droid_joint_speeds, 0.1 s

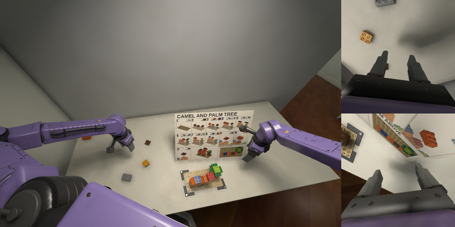R joints 100 40 50 87 82 68 -53, 540 -250 881, 0 0 -100, 97 -25 0, 80. L joints 107 90 43 125 -86 -77 54, 349 367 870, 1 -1 -100, 12 99 -1, 49. Torso joints 823. Base. Camera 123 28 1536, 61 23 -76, 35 -93 0

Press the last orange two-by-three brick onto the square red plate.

[-0.03, -0.01, 0.00, -0.02, 0.00, -0.03, 0.01, 0.15, -0.48, 0.24, 0.47, -0.56, 0.15, 0.20, -0.41, 0.48, 0.015, 0.000, 0.000, 0.00]
